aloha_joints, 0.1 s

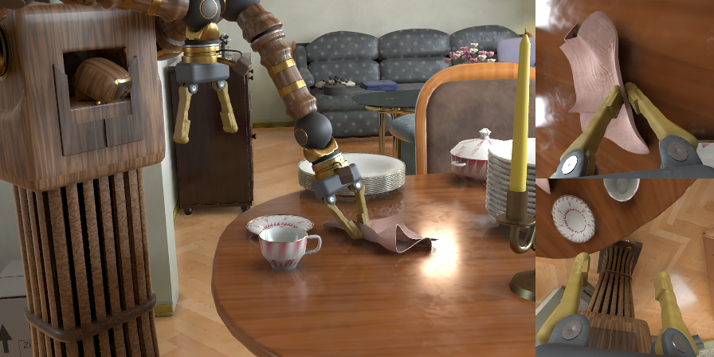R joints 114 7 73 91 113 76 -102, 430 27 234, 0 0 -100, 0 -100 0, 100. L joints 110 -10 -9 84 3 -2 -13, 598 250 23, 42 13 -90, -26 -93 -26, 2. Torso joints 398. Camera 1317 -727 450, -68 69 -26, 72 69 -4
[1.919, -0.170, -0.152, 1.458, 0.059, -0.030, -0.227, 0.02, 1.985, 0.130, 1.270, 1.596, 1.972, 1.335, -1.785, 1.00, 0.398]

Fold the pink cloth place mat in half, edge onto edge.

[1.916, -0.164, -0.146, 1.456, -0.151, -0.029, -0.020, 0.03, 1.984, 0.130, 1.268, 1.596, 1.971, 1.333, -1.784, 1.00, 0.399]
